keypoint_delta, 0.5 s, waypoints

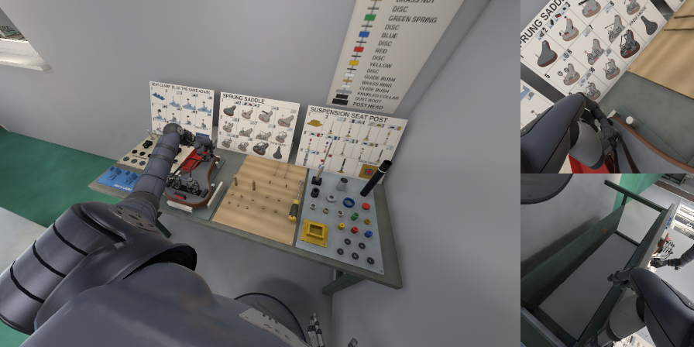R 233 747 -11, 52 30 80, -86 22 47, 96, tips 15 -12 123, 21 106 124, 4 106 125, -13 107 122, -28 104 102. L -257 589 633, 1 100 1, -58 1 -81, 0, tips 21 -42 104, 19 -52 107, 6 -44 66, -10 -42 57, -22 -41 52. Head 32 49. Camera 1449, 0 75 66, 100 0 0

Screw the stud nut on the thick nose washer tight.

R500500500t500500500r500500500 L500500500495501494504501507t496512502i499490501m500501509r500502509l501502507
